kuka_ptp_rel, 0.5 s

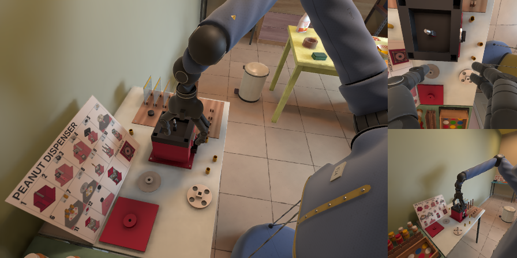R joints 132 19 -116 115 -63 31 -11, 638 4 203, 1 0 -100, -96 -26 -1, 96, tips 0 -65 177, 15 54 178, -15 54 178. Torso joints 498. Base. Camera 402 451 788, 28 -61 -74, -89 -46 5

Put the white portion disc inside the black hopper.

PTP_REL {A1 -1.33, A2 -2.80, A3 3.83, A4 4.48, A5 1.33, A6 -1.99, A7 9.55}
GRIP(60.0)
SET_thumb({thumb_x 0.0, thumb_y 13.6, thumb_z 0.0})
SET_index({index_x 0.0, index_y -15.3, index_z 0.1})
SET_middle({middle_x 0.0, middle_y -15.3, middle_z 0.1})
SET_torso({t1 0.9})
